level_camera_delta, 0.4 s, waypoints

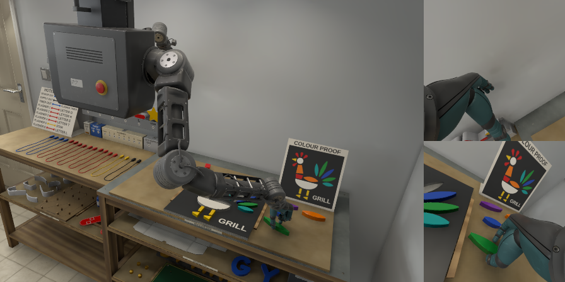R 303 702 894, 0 100 -1, 73 0 68, 18, tips 15 24 124, 15 71 125, 6 43 74, -10 41 66. L -186 256 1507, 0 100 0, -41 0 -91, 96, tips 15 12 123, 21 -106 124, 4 -106 125, -13 -107 122. Base. Camera 737, 3 38 92, 100 -7 0

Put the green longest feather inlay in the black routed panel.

R500502500501500501492t500506500i500496500m500500500r500501499 L500500500 B500501500
